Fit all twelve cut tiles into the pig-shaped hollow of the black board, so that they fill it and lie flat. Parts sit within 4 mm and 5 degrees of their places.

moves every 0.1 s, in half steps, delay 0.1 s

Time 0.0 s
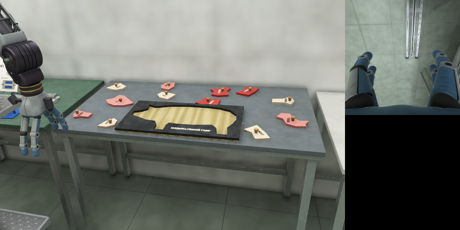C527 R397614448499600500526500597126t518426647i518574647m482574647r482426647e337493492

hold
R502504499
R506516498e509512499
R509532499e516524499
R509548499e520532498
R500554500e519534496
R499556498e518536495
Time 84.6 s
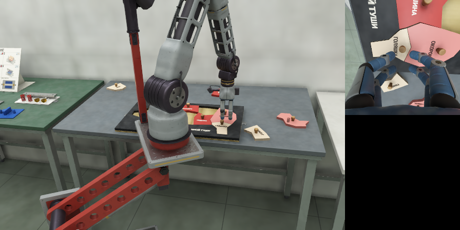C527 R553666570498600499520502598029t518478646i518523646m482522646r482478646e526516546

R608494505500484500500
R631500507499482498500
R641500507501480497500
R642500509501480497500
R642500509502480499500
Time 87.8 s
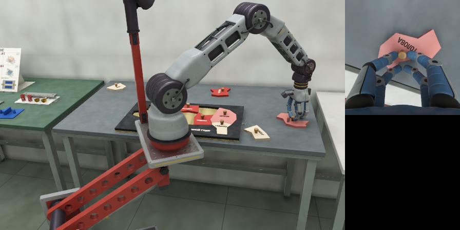C527 R637676576500600500477500597018t518483646i518517647m482509647r482491647e570553546

Rt500504499i500494498m500494498r500506498
Rt500513495i500481492m500483490r500517490
Rt500499501i500500501m500497500r500503500
Rt500506498i500490497m500488495r500512495
Rt500515493i500478490m500477487r500523487
Rt500522489i500470483m500468479r500532479
R500496500r500531480
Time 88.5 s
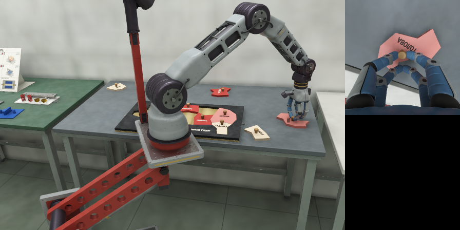C527 R637676576500600500477500597012t518486646i518514646m482505646r482495646e570553546

R500486500i500471484r500531480
R496466501500498500500
R487440502500494500500
R458428507500482500500
R423438515500468500500
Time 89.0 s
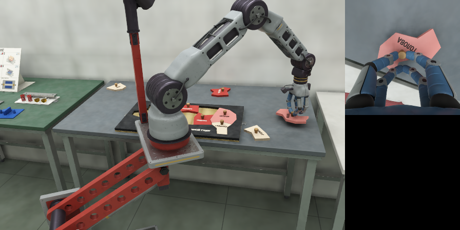C527 R635668576500600500475500597011t518486646i518513646m482505646r482495646e568548545

R391460522498456501500
R373482524498448501500
R363496524500444500500
R359500524500444500500
R359500524500444500500
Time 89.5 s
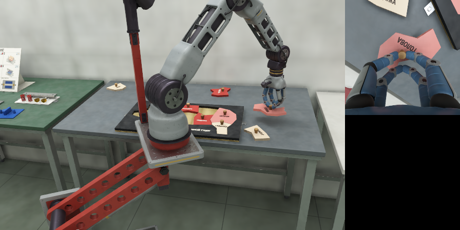C527 R606661581501600500438500578011t518486646i518513646m482505646r482495646e551532547

R359500524499442503500
R359500522499442503500
R358500523501444502500
R358500523501444502500
R358500520501444502500
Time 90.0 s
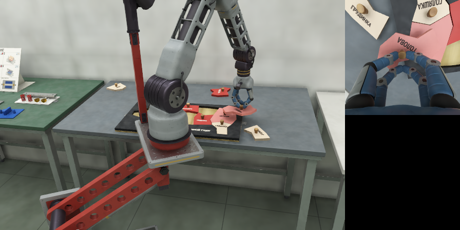C527 R571661587500600501408500539011t518486646i518513646m482505646r482495646e533521550

R358500520498444501500
R360498519500444500500
R375500516501450502500
R400500510499460503500
R435500508499474503500
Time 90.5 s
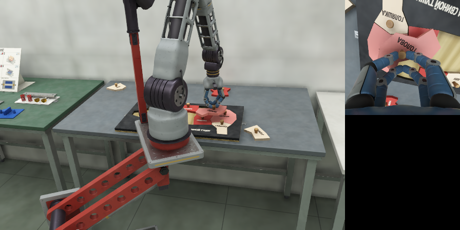C527 R537661591500600501400500493011t518486646i518513646m482505646r482495646e515515553

R467500506
R491500501501496502500
hold
hold
hold
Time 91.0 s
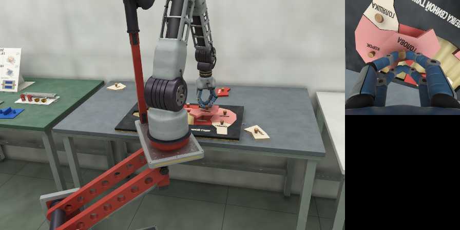C527 R531661592499600501401499484011t518486646i518513646m482505646r482495646e511514553

B499500500
B494503503
B484510508
B471517514
B459523519
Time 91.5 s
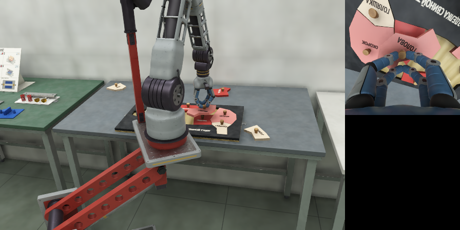C527 R525661595499600501401499483011t518486646i518513646m482505646r482495646e508514555

B451529523
B447534527
B444537528
B444537528
B448537527
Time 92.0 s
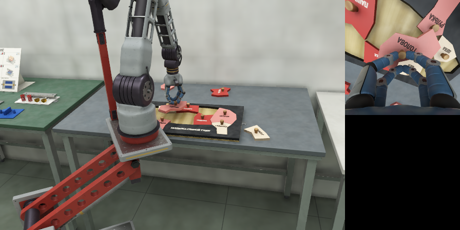C527 R487661611499600501403499475011t518486646i518513646m482505646r482495646e475514569

B455534524
B462529520
B472522515
B483514510
hold
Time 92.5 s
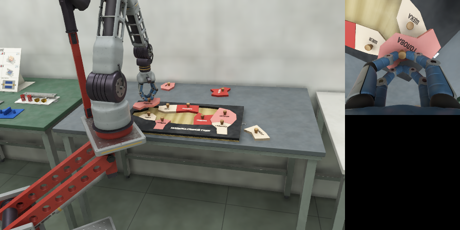C527 R455661625499600501405499468011t518486646i518513646m482505646r482495646e443514582

hold
hold
hold
hold
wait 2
R498510501
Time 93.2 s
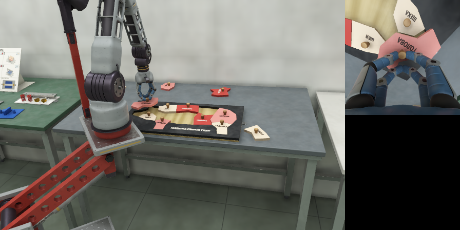C527 R454661625499600501405499468011t518486646i518513646m482505646r482495646e441514583

R497520502
R496534501
R497538499
R498532501
R498518501
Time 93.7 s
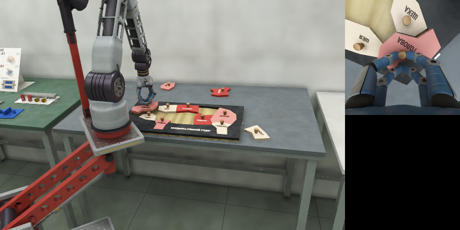C527 R453667625499600501405499467011t518486646i518513646m482505646r482495646e442517589

R500508500
hold
hold
R500498500
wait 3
R500500500
R500502500
R502504499
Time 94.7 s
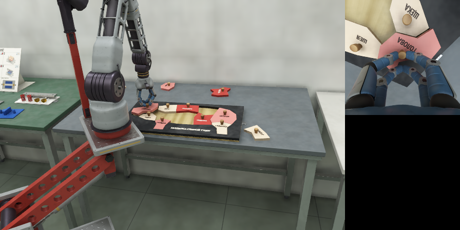C527 R453670625499600501405499467011t518486646i518513646m482505646r482495646e443519591

R502506499
R500508500
R498510501
R500512500
R500512500
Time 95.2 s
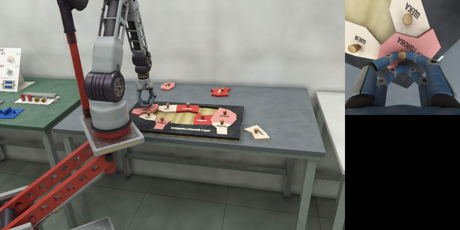C527 R453671625499600501405499467011t518486646i518513646m482505646r482495646e444520593

R500510500
R498510501
R498508501
hold
hold
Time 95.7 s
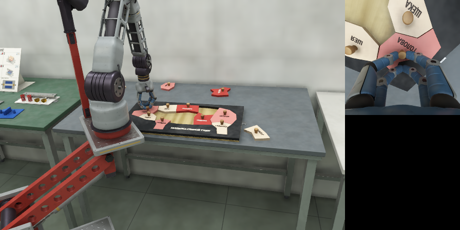C527 R453674625499600501405499467011t518486646i518513646m482505646r482495646e444522595

hold
hold
hold
R502500499
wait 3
Rt500511496i499485494m500483492r500517492
Rt500501500i500499500m500499500r500501500
Rt500499500i500501500m500501500r500499500
R501502502
Rt500499499i500500499m500500499r500500499
